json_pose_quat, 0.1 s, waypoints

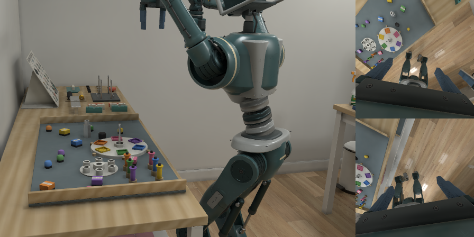R 378 -174 389, 0 0 -100, 0 -100 0, 110. L 408 99 476, 0 0 -100, 1 -100 0, 110. Base. Camera -640 1410 557, 55 -79 -27, -82 -58 4
{"right": {"position": [0.378, -0.174, 0.389], "rotation": [0.000, -1.000, 0.000, 0.000], "gripper": 0.110}, "left": {"position": [0.408, 0.099, 0.476], "rotation": [0.000, -1.000, -0.003, -0.001], "gripper": 0.110}, "base": [0.000, 0.000, 0.000]}

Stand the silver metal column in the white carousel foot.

{"left": {"position": [0.420, 0.114, 0.462], "rotation": [0.000, -1.000, -0.001, 0.000], "gripper": 0.101}}
